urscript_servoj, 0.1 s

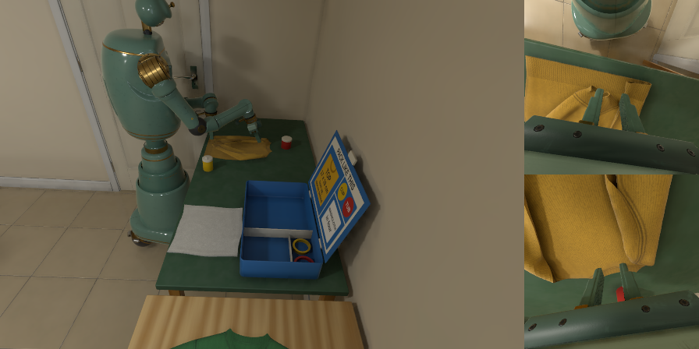R joints 31 -3 -18 79 140 102 7, 563 -149 813, 37 -12 -92, 35 94 2, 27. L joints 20 -6 -52 97 130 144 -22, 313 -39 808, 0 1 -100, 35 94 1, 27. Torso joints 358. Base. Camera 63 -1463 1597, 30 75 -59, 94 -34 5
servoj([0.5361, -0.0555, -0.3170, 1.3727, 2.4405, 1.7758, 0.1243]) # right
rq_move(193) # right
servoj([0.3484, -0.1059, -0.9140, 1.6955, 2.2742, 2.5155, -0.3924]) # left
rq_move(191) # left
set_torso([0.358])
set_base([0.000, 0.000, 0.0000])

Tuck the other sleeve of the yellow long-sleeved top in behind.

servoj([0.5610, -0.0451, -0.3295, 1.3839, 2.4211, 1.8594, 0.0835]) # right
servoj([0.3723, -0.0959, -0.9261, 1.7226, 2.2720, 2.5703, -0.4079]) # left
set_base([0.000, 0.000, 0.0004])
